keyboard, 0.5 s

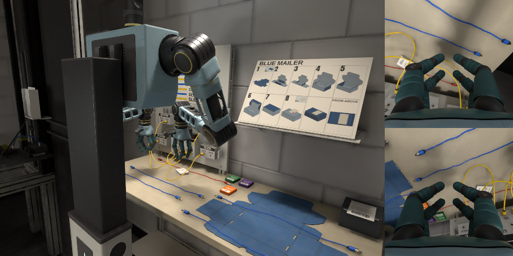R -40 357 1061, 3 100 2, -51 0 86, 14, tips 19 -15 131, 19 15 131, -19 15 131, -19 -16 131. L -239 380 1224, 2 100 4, -94 0 34, 15, tips 19 16 131, 19 -16 131, -19 -15 132, -19 16 131. Base. Camera 520, 0 21 98, 100 -2 0

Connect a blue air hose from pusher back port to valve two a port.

R> d28 f31 s36 e38 j1 L> a32 f19 w17 k1 q36 x1
